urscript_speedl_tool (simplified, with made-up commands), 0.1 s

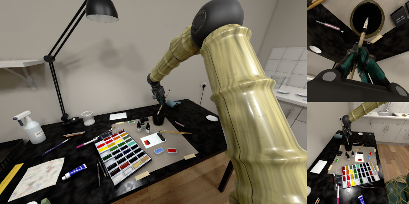R 73 369 814, 31 88 35, -75 0 67, 10. Base. Camera 561, 0 42 91, 100 0 0

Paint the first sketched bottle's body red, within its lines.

speedl(in_tool([0.043, 0.014, 0.100, 0.00, 0.00, 0.00]), a=5)
rq_move(255)
set_base([0.000, 0.000, 0.00])
